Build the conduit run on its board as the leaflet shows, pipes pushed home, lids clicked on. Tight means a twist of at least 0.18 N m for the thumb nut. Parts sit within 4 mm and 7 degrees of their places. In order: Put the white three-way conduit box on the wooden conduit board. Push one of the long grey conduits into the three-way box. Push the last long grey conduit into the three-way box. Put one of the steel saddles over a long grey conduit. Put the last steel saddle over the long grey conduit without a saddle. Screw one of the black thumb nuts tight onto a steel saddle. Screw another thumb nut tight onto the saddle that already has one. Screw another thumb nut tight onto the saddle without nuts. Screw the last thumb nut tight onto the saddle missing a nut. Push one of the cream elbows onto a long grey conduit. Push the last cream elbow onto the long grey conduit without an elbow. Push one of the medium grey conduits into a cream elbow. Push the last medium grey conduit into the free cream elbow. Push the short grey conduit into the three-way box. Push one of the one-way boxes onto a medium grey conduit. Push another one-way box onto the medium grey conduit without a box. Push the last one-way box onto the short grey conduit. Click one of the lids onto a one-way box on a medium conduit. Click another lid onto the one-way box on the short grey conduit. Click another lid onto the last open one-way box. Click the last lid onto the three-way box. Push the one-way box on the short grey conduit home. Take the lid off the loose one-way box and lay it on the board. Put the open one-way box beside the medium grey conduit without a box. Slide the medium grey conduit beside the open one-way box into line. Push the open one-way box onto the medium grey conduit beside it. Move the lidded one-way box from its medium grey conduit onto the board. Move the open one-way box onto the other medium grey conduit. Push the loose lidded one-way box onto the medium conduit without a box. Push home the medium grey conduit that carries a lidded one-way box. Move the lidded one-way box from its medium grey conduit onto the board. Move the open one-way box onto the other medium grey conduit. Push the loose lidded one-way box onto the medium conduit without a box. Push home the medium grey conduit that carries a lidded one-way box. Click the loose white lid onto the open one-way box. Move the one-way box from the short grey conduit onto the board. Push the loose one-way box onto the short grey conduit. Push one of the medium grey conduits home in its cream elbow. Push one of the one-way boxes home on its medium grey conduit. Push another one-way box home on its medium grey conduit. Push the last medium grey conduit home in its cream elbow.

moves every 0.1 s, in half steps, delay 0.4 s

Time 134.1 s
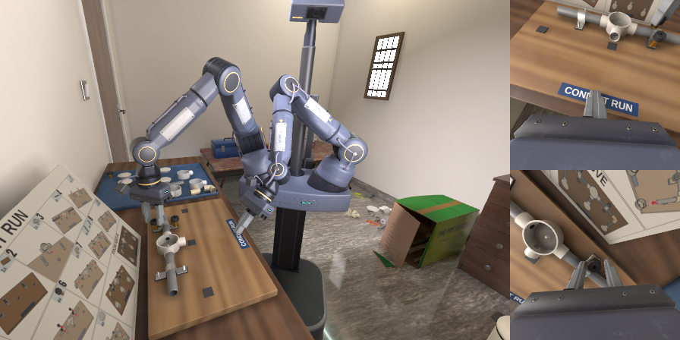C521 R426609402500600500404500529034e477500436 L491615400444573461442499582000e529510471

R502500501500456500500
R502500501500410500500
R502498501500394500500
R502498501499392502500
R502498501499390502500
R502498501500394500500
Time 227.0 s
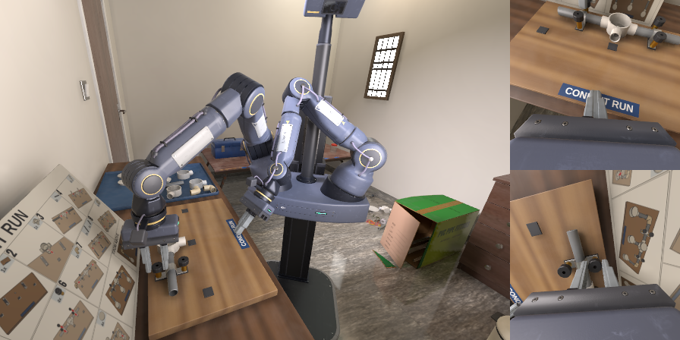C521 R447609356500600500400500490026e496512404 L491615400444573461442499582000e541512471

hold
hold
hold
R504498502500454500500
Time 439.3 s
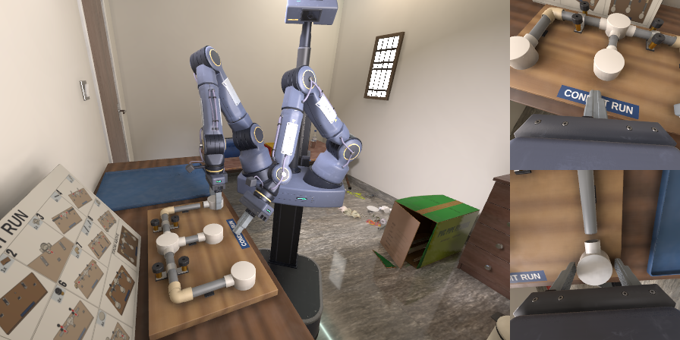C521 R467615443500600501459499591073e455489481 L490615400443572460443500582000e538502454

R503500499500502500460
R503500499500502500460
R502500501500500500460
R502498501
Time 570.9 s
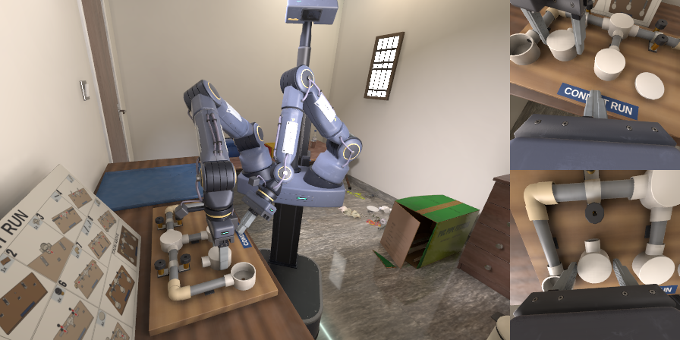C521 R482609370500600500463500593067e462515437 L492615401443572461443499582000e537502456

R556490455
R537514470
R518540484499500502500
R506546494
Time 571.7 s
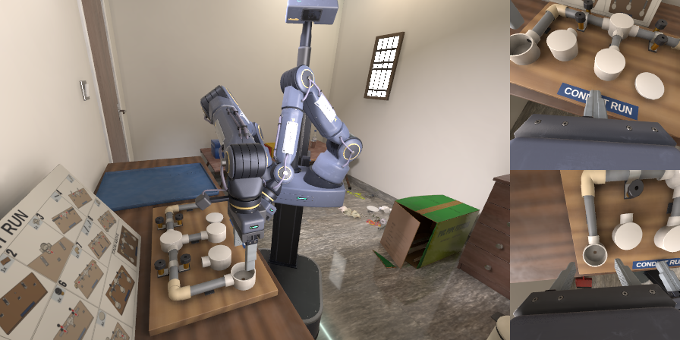C521 R499601355500600500463500593073e476522427 L492615401443572461443499582000e537502456

R500502500
hold
hold
hold
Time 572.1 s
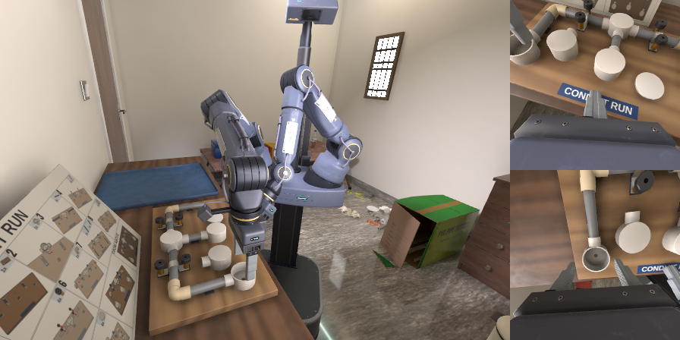C521 R499604355500600500463500593073e476523426 L492615401443572461443499582000e537502456

hold
hold
R501498503
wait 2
R502500501
hold
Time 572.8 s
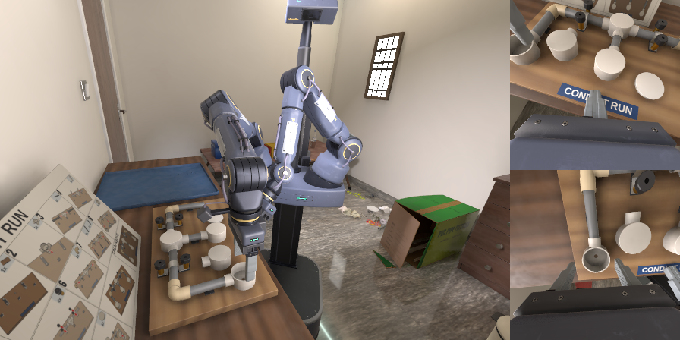C521 R499604355500600500463500593073e475523426 L492615401443572461443499582000e537502456

R502502501
R501520503
R501538503500502500500
R499542502
R500536500
R502526501
R502514501
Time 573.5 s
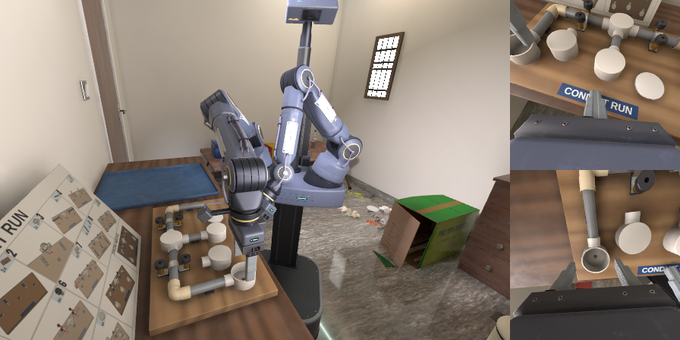C521 R498607356500600500463500593073e475525426 L492615401443572461443499582000e537502456

R502508501
hold
hold
R502500501500500500460
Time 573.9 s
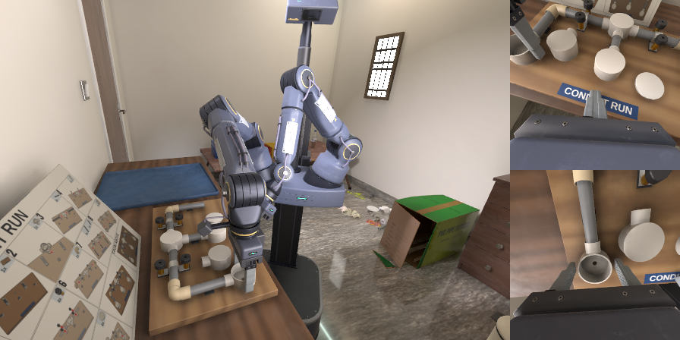C521 R498615356500600500464500593073e475527425 L492615401443572461443499582000e537502456

R502500501500500500460
R502500501500500500460
hold
R503498499500500500460
R503498499500500500460
R502498501500500500490
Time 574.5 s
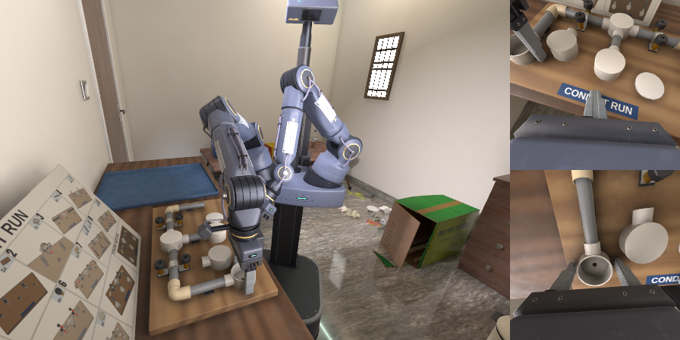C521 R498615356500600500464500593073e475528424 L492615401443572461443499582000e537502456

R500498500500500500490
R500500500500500500490
hold
hold
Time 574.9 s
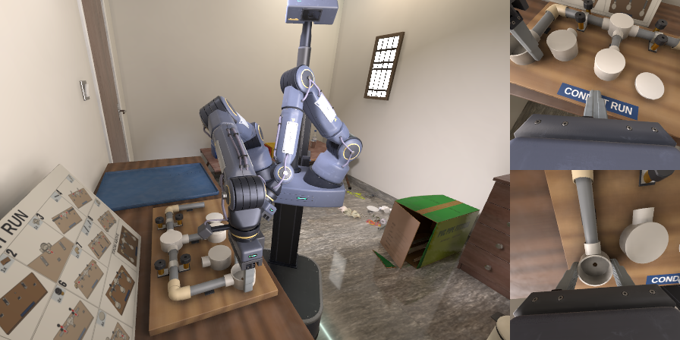C521 R498615356500600500464500593059e475528424 L492615401443572461443499582000e537502456

hold
hold
R504498502
R505498503
hold
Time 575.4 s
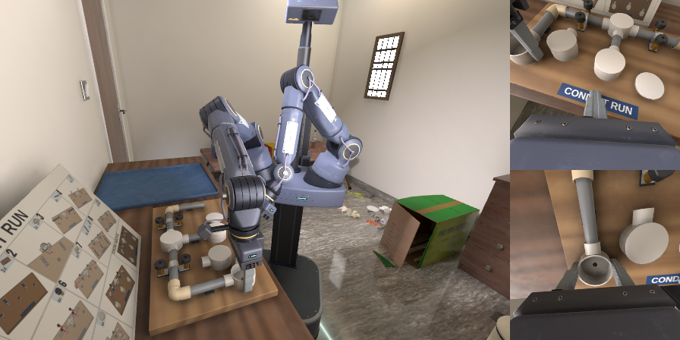C521 R498615356500600500464500593059e475528424 L492615401443572461443499582000e537502456

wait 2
R515500506
R528498511
R532494513499502502500
R526488512
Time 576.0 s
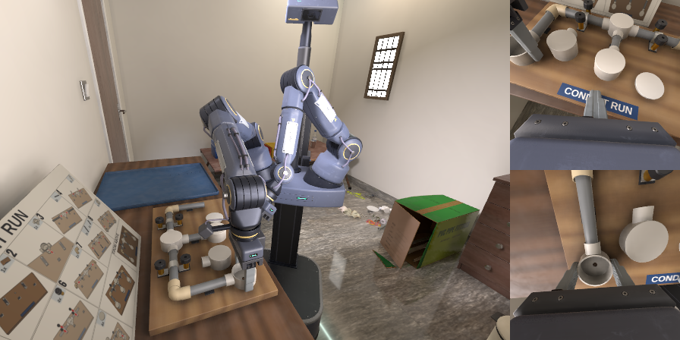C521 R499615356500600500464500593059e475527425 L492615401443572461443499582000e537502456

R519478508
R513470505
R507476504
R505486503
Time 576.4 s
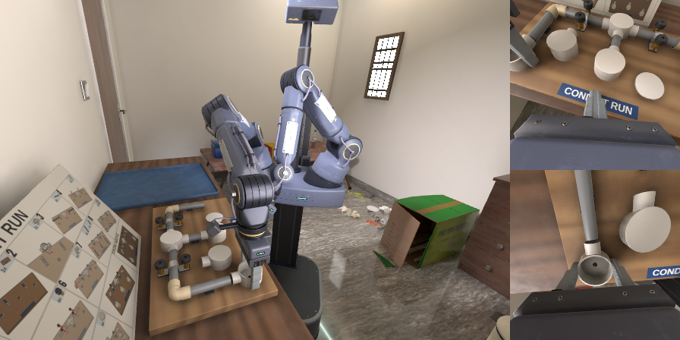C521 R505614358499600500465500594059e478525425 L492615401443572461443499582000e537502456

hold
R502496501
hold
hold
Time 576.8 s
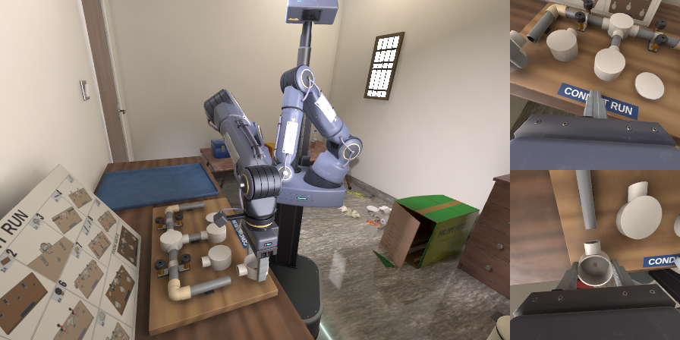C521 R506610359500600500465500594059e478522426 L492615401443572461443499582000e537502456

hold
R493516496
R486532492
R483532493
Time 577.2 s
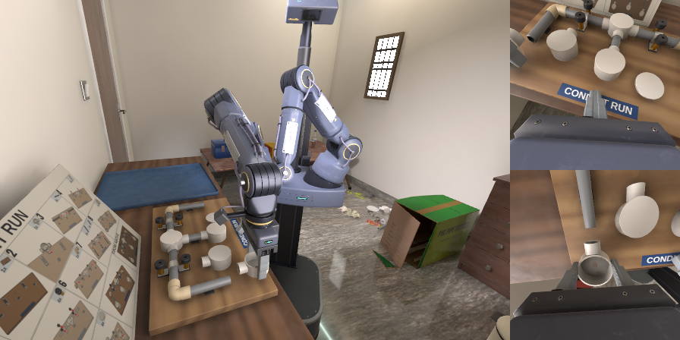C521 R506609359500600500465500594059e478522426 L492615401443572461443499582000e537502456

R487520495
R489508494500500500500
R491502495
R492500498
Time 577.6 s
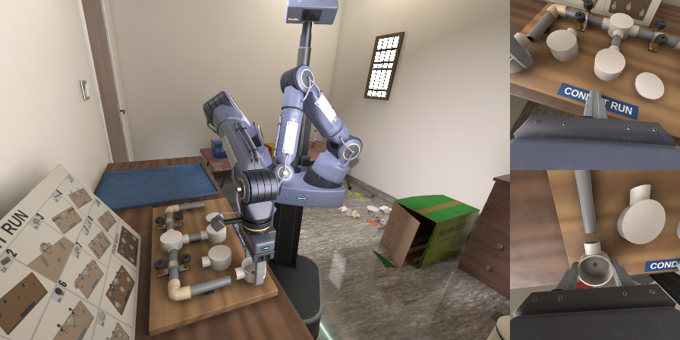C521 R503615358500600500465500594059e477525425 L492615401443572461443499582000e537502456

R492500498
R491500495
R493500496
R496498498
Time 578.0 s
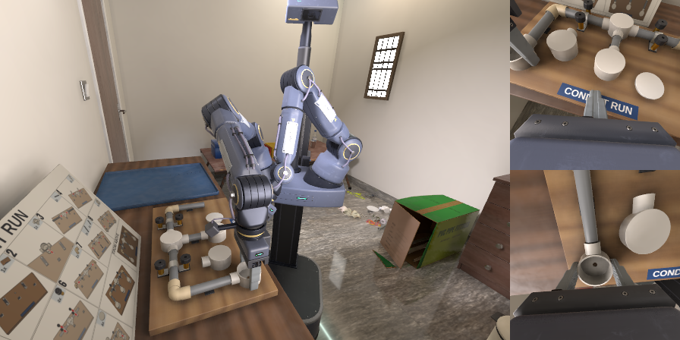C521 R501615357500600500465500594059e476527425 L492615401443572461443499582000e537502456

R497498501
hold
R500500500
hold
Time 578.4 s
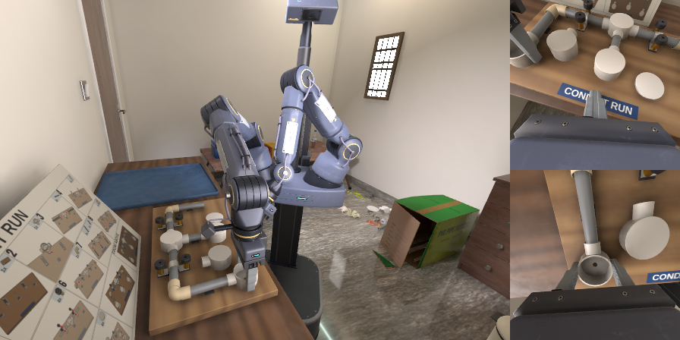C521 R500615356500600500465500594059e476527424 L492615401443572461443499582000e537502456

hold
R519500508
R532496513
R528482511
R514466508e498486508
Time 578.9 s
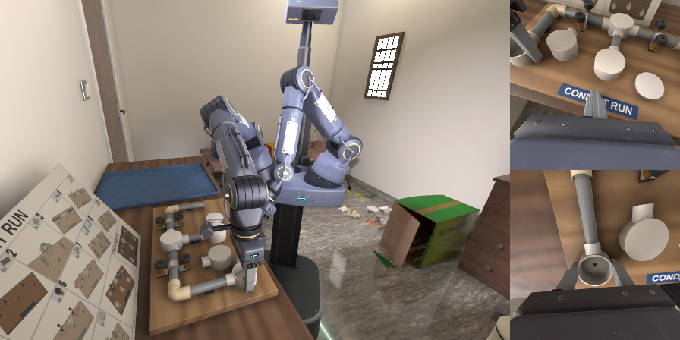C521 R499615356500600500465500594059e476527424 L492615401443572461443499582000e537502456

R502446505
R490436510
R469444531
R446464553
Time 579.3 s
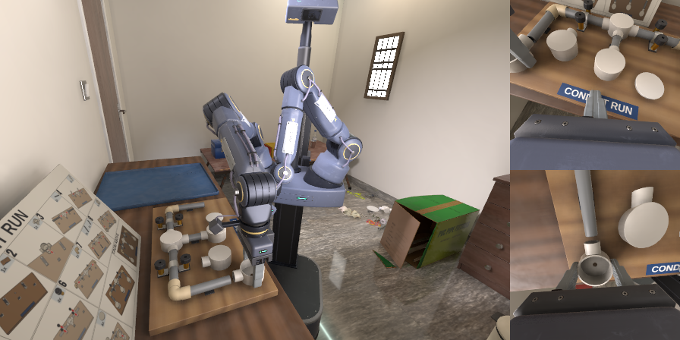C521 R504610359500600500465500594059e477524426 L492615401443572461443499582000e537502456

R431474565
R427480572
R430484578
R434488587
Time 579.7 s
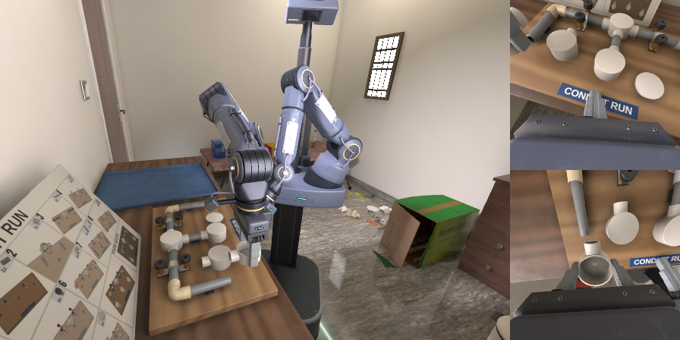C521 R497601365500600500465500594059e471515433 L492615401443572461443499582000e537502456

R447494594
R455498596
R457500600
R461502602
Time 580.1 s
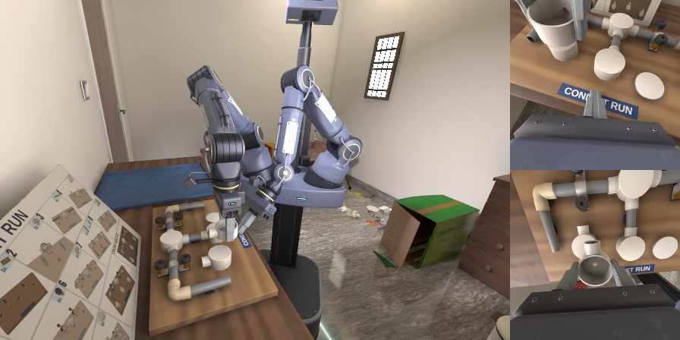C521 R482597382500600499465500594059e459504449 L492615401443572461443499582000e537502456

R469504604
R478506604
R487508604
R496512605
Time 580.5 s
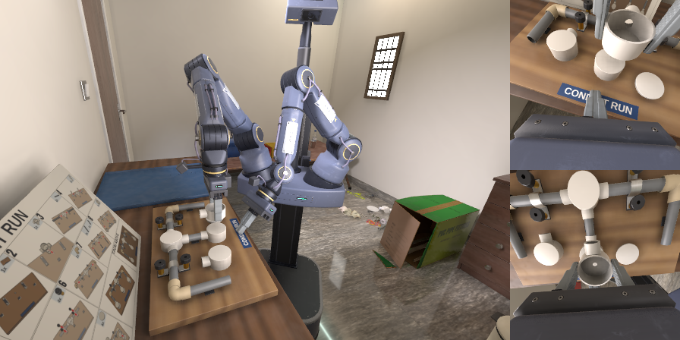C521 R473597404500600499465500594059e455495466 L492615401443572461443499582000e537502456

R499512602
R500516596
R500528571
R502540542
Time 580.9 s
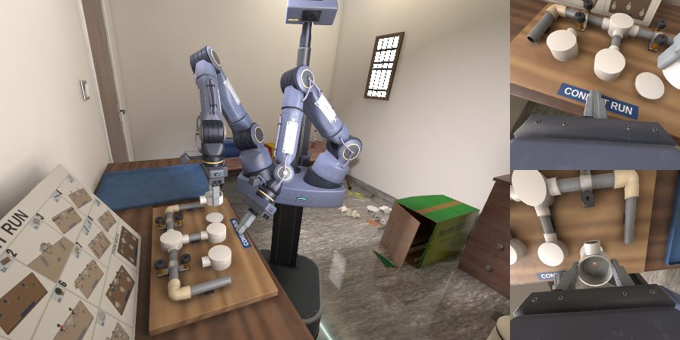C521 R470600430500600500465500594059e456488483 L492615401443572461443499582000e537502456

R503536520
R503526506
R504514502
R503506499
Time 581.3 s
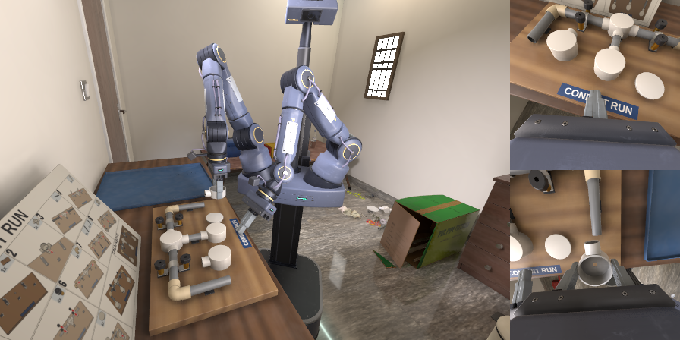C521 R470605443500600500465500594059e458486490 L492615401443572461443499582000e537502456

hold
hold
hold
hold
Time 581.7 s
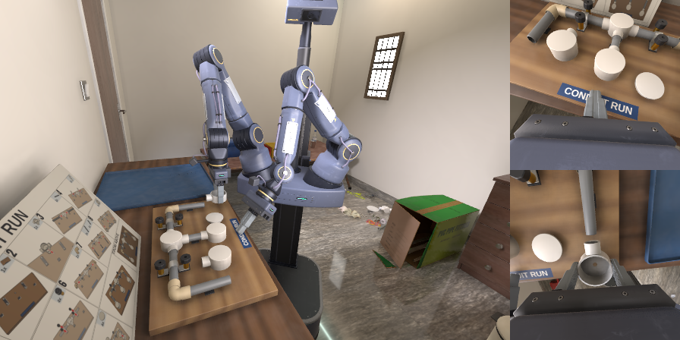C521 R470609445500600500465500594059e457487487 L492615401443572461443499582000e537502456

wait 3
R501520498
R499536497
R494530494
R489516492
R486506492
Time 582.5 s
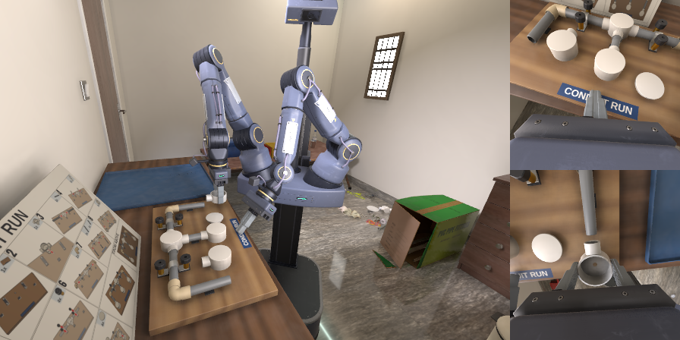C521 R470612444500600500465500594059e456488486 L492615401443572461443499582000e537502456

R486500492
R488498493
R493500496
R496500498
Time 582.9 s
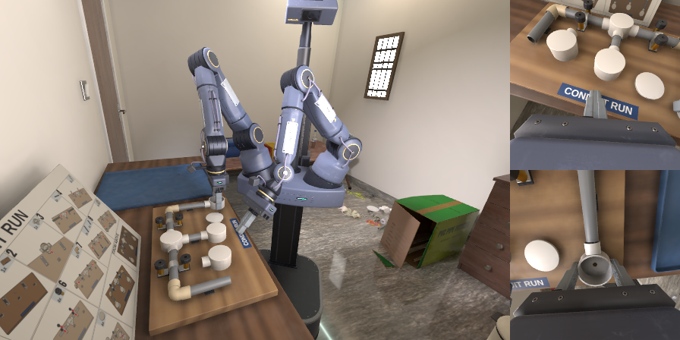C521 R468615443500600500465500594059e453490481 L492615401443572461443499582000e537502456

hold
R499498497
hold
hold
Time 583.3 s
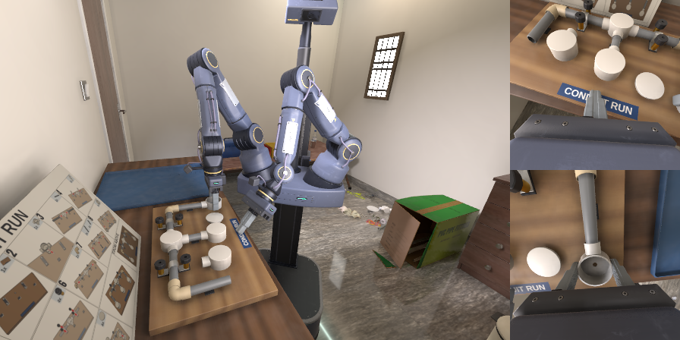C521 R466615442500600500465500594059e453490481 L492615401443572461443499582000e537502456

hold
R500500500
R497500501
R497500501
R498500499
hold
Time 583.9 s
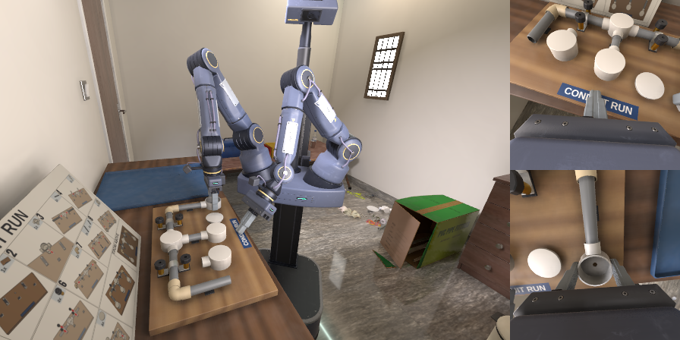C521 R465615442500600500465500594059e453490481 L492615401443572461443499582000e537502456

hold
hold
R501500498502500501510
R501500498500500500508
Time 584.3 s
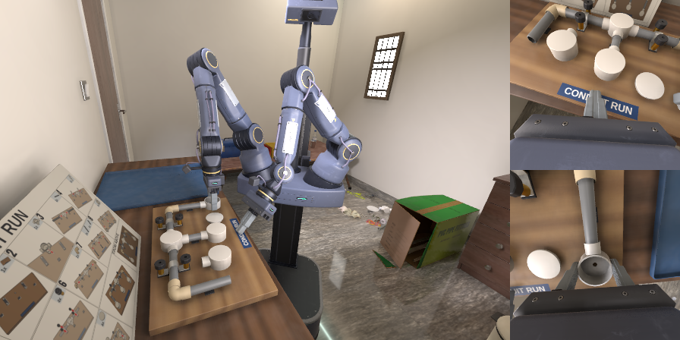C521 R464615442500600500465500594059e453490482 L492615401443572461443499582000e537502456

R503500499500500500500
R502500501
R502484501
R501456498
R505436487500500500506
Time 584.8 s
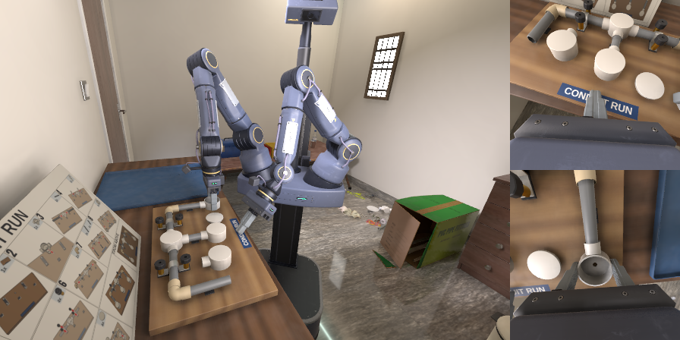C521 R464615442500600500465500594067e453491481 L492615401443572461443499582000e537502456

R510432469
R517444443
R524466418
R529484400
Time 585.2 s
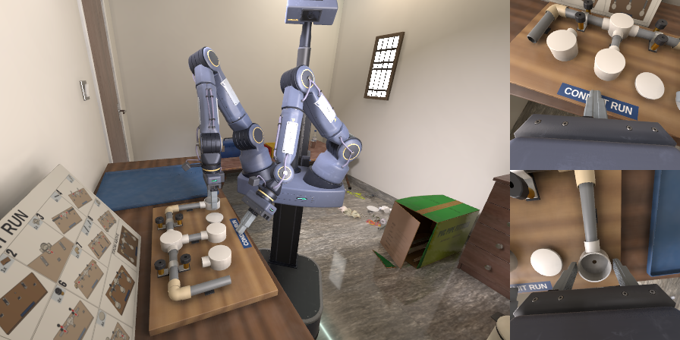C521 R464609442499600500465500594067e456487488 L492615401443572461443499582000e537502456

R529488395
R530488394
R530488394
R529488395500498500500
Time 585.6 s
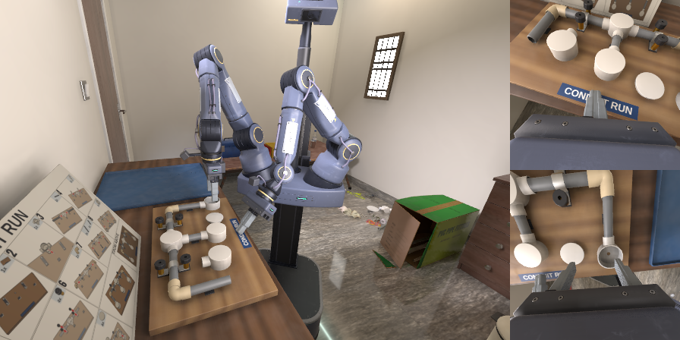C521 R469599425500600501464499593073e456489482 L492615401443572461443499582000e537502456

R529488397
R529490395497498501500
R529490395
R527492403
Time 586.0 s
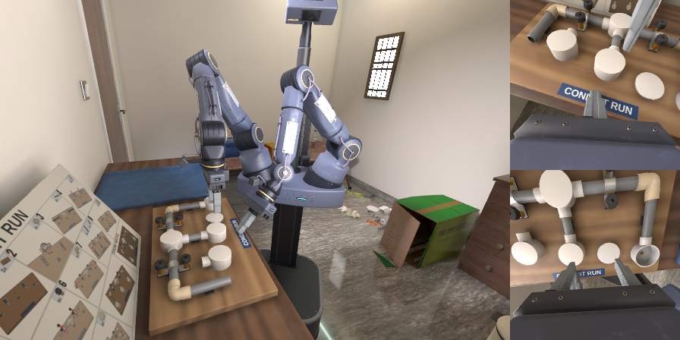C521 R474596402500600501464499593073e455496464 L492615401443572461443499582000e537502456

R526498414
R519518435
R511542463
R505550487
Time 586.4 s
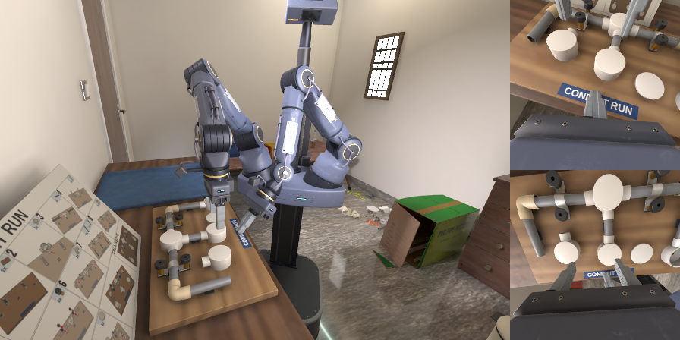C521 R480594379500600501463499593073e459505448 L492615401443572461443499582000e537502456

R502538496
R502520501
R502510501
R502506501
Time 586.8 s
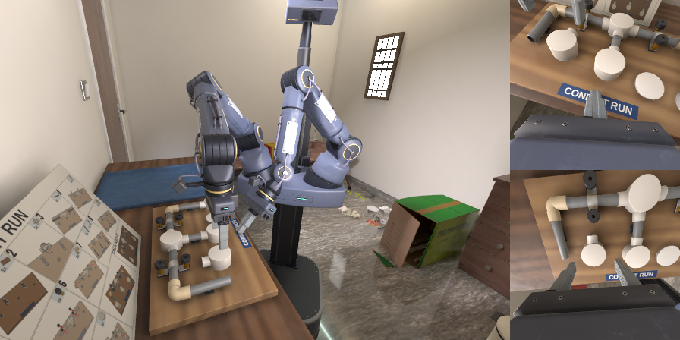C521 R482601370500600501463499593073e462513439 L492615401443572461443499582000e537502456

hold
hold
hold
hold
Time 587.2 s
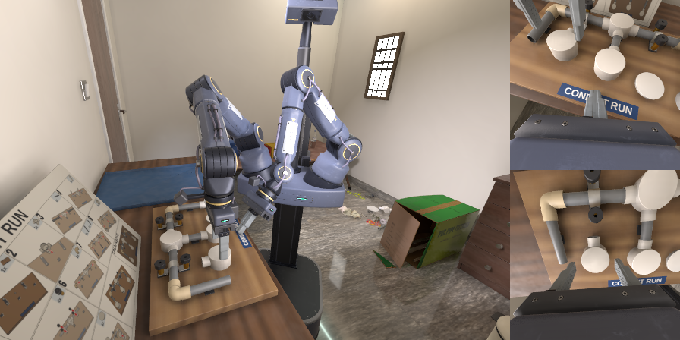C521 R482605370500600500463500593073e462514438 L492615401443572461443499582000e537502456

R502518501e491512495
R502538501
R500544500
R500534500
R502524501
